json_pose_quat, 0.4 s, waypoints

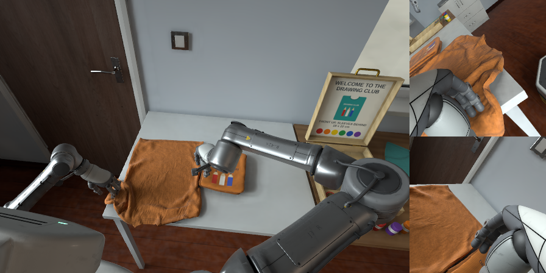R 547 -171 192, 8 4 -100, 89 45 9, 41, tips 14 22 134, 25 79 136, 6 80 135, -11 80 131. L 483 221 19, 0 1 -100, -4 100 1, 41, tips 14 -22 134, 24 -79 135, 7 -79 135, -11 -80 131. Base. Camera 25 -223 863, 71 7 -70, 13 -99 4
{"right": {"position": [0.547, -0.171, 0.192], "rotation": [0.022, 0.524, 0.851, 0.039], "gripper": 0.041, "thumb": [0.014, 0.022, 0.134], "index": [0.025, 0.079, 0.136], "middle": [0.006, 0.080, 0.135], "ring": [-0.011, 0.080, 0.131]}, "left": {"position": [0.483, 0.221, 0.019], "rotation": [0.001, -0.019, 1.000, 0.005], "gripper": 0.041, "thumb": [0.014, -0.022, 0.134], "index": [0.024, -0.079, 0.135], "middle": [0.007, -0.079, 0.135], "ring": [-0.011, -0.080, 0.131]}, "base": [0.000, 0.000, 0.000]}

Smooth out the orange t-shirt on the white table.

{"right": {"position": [0.547, -0.171, 0.191], "rotation": [0.024, 0.529, 0.847, 0.039]}, "left": {"position": [0.483, 0.213, 0.016], "middle": [0.007, -0.080, 0.135]}}
